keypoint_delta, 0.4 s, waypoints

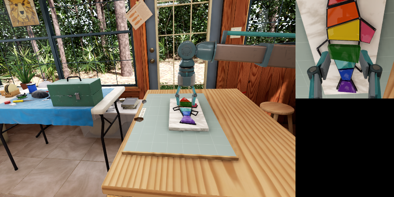R 155 282 668, 0 100 0, 99 0 -17, 53. Base. Camera 346, -2 36 93, 100 6 0

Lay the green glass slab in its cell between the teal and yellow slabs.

R500508500508500499493500502 B500500500
